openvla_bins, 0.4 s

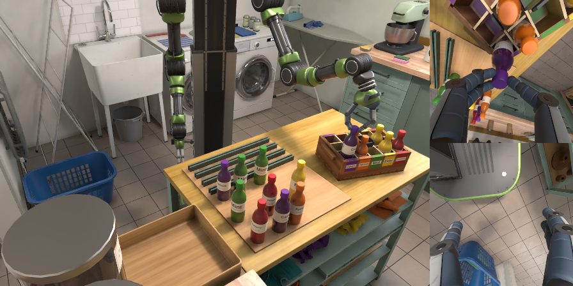R -204 93 1929, 0 88 48, 15 48 -87, 126, tips 0 -75 146, 12 74 147, -12 74 147. L 539 -60 1251, -22 92 34, 84 35 -41, 17, tips 0 17 144, 12 -17 146, -12 -18 146. Base. Camera 1731, 1 -83 -56

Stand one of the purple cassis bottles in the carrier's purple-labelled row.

128 128 128 128 128 128 255 128 128 128 128 128 128 128 128 128 128 151 143 128 128 128 4 128 136 132 128 121 131 128 121 131 128 128 128
